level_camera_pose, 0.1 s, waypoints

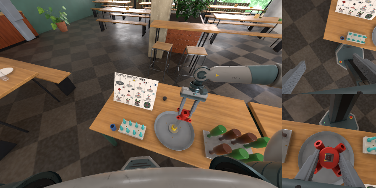R 277 537 284, -12 92 -39, -95 0 30, 51. L -385 96 290, 0 100 0, 100 0 7, 128. Base. Camera 819, 0 77 64, 100 0 0
R569634321488592461405500530051 L404524322500600500600500507128 B500500500

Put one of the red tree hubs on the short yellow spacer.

R569638321488591461405500530038 B501500499
